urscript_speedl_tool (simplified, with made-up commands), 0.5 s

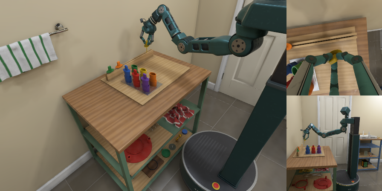R -4 493 1180, -18 96 21, 98 16 14, 12, tips 0 -14 152, 12 7 152, -12 7 152. Base. Camera 679, -4 65 76, 100 6 0

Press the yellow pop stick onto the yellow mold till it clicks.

speedl(in_tool([-0.145, -0.049, -0.045, 0.10, -0.14, -0.64]), a=5)
rq_move(255)
set_thumb([0.000, 0.000, 0.000])
set_index([0.000, 0.000, 0.000])
set_middle([0.000, 0.000, 0.000])
set_base([0.000, 0.000, 0.000])
